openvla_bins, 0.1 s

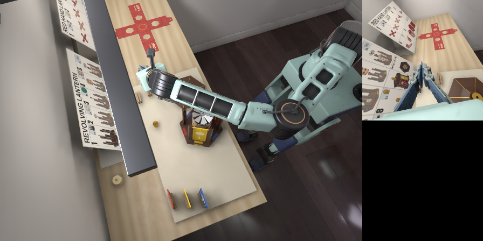R -154 -205 870, -38 -36 85, 87 -46 19, 2. Base. Camera 893, -3 -42 -91

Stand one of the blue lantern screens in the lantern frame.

132 128 122 124 124 115 0 128 128 128
